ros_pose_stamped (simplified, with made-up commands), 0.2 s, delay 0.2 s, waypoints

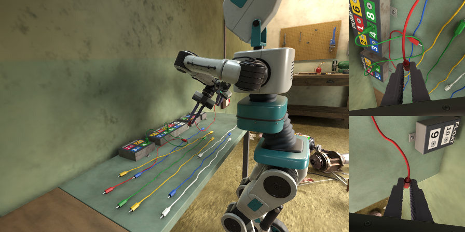R 433 -439 128, 45 -45 -77, 82 -14 56, 13. L 406 43 128, 33 54 -77, -80 -27 -53, 13. Base. Camera -111 942 450, 55 -79 -27, -83 -56 -7
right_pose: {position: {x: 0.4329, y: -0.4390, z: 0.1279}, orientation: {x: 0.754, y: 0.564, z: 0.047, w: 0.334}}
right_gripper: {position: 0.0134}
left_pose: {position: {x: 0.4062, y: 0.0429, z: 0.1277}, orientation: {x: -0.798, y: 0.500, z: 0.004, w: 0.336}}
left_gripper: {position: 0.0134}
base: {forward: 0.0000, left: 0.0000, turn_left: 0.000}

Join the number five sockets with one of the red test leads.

right_pose: {position: {x: 0.4416, y: -0.3974, z: 0.1483}, orientation: {x: 0.797, y: 0.485, z: 0.159, w: 0.323}}
right_gripper: {position: 0.0004}
left_pose: {position: {x: 0.4297, y: 0.0102, z: 0.1470}, orientation: {x: -0.837, y: 0.455, z: -0.094, w: 0.290}}
left_gripper: {position: 0.0002}
